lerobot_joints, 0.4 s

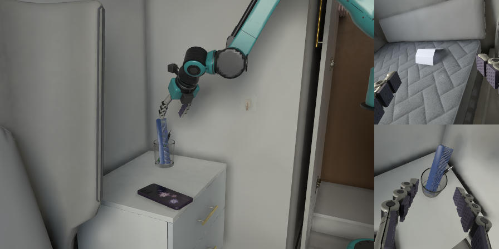R joints 77 50 151 -37 65 -118, 37 -832 218, -44 -53 -72, -76 65 0, 60. L joints -17 25 164 64 42 101, 492 -123 396, 53 -79 -29, -84 -52 -14, 116. Torso joints 7. Camera 1027 -312 468, -88 -41 -25, -43 90 1
{"right_j1.pos": 77.1, "right_j2.pos": 50.2, "right_j3.pos": 150.8, "right_j4.pos": -37.3, "right_j5.pos": 65.4, "right_j6.pos": -118.2, "right_grip.pos": 52, "left_j1.pos": -16.7, "left_j2.pos": 24.6, "left_j3.pos": 163.8, "left_j4.pos": 64.5, "left_j5.pos": 42.2, "left_j6.pos": 101.1, "left_grip.pos": 100, "t1.pos": 7.2}

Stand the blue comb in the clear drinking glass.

{"right_j1.pos": 77.1, "right_j2.pos": 49.5, "right_j3.pos": 149.9, "right_j4.pos": -36.2, "right_j5.pos": 66.0, "right_j6.pos": -118.8, "right_grip.pos": 52, "left_j1.pos": -16.7, "left_j2.pos": 24.5, "left_j3.pos": 163.7, "left_j4.pos": 64.4, "left_j5.pos": 42.3, "left_j6.pos": 101.2, "left_grip.pos": 100, "t1.pos": 7.1}
